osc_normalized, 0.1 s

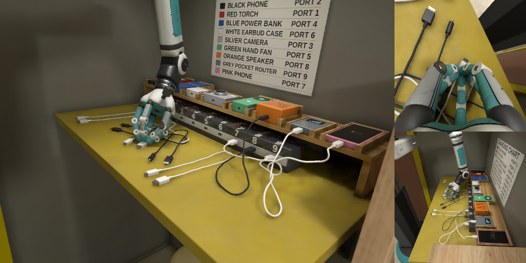R 386 46 14, -57 -30 -77, -23 95 -20, 9, tips 0 -15 146, 9 -4 144, 9 10 146, -3 9 143, -8 -6 143. Base. Camera 28 -582 300, 62 71 -34, 77 -64 5

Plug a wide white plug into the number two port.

[0.001, 0.000, 0.013, 0.000, 0.000, 0.000, 1.00, 0.000, 0.000, 0.000, 0.000, 0.000, 0.000, 0.000, 0.000, 0.000, 0.000, 0.000, 0.000, 0.000, 0.000, 0.000, 0.000, 0.000, 0.000]
